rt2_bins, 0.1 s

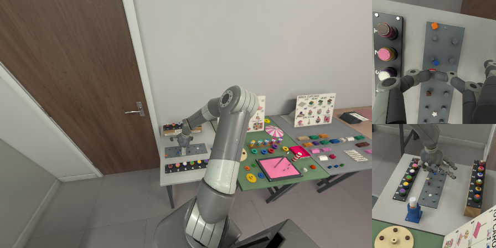R 534 -171 44, 14 19 -97, 93 -35 7, 7, tips 0 -19 158, 30 116 164, 0 11 161, -30 116 164. Camera 11 111 826, 64 -41 -66, -54 -84 0

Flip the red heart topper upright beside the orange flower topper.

0 131 132 128 135 126 138 249 128 128 128 128 128 128 128 128 128 128 128 128
